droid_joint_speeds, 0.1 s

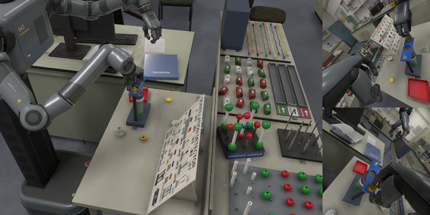R joints 37 27 -31 109 64 -84 -23, 528 -4 242, 1 0 -100, 17 99 0, 23, tips 17 26 123, 25 65 125, 6 66 125, -13 40 66. L joints 17 59 -1 118 74 -80 -7, 546 292 312, 0 0 -100, -77 64 -1, 11, tips 17 -27 107, 26 -65 109, 6 -44 75, -13 -40 66. Torso joints 752. Base. Camera 814 -923 958, -13 74 -66, 98 18 2

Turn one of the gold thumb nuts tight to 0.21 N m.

[-0.06, 0.08, 0.08, 0.05, 0.07, -0.03, -0.06, 0.84, 0.000, 0.019, 0.001, -0.002, -0.022, 0.001, 0.000, -0.017, 0.000, 0.000, 0.000, 0.000, 0.01, 0.00, -0.01, 0.00, 0.00, 0.00, 0.00, 0.88, 0.000, 0.000, 0.000, 0.000, 0.000, 0.000, 0.000, 0.000, 0.000, 0.000, 0.000, 0.000, 0.000, 0.000, 0.000, 0.00]
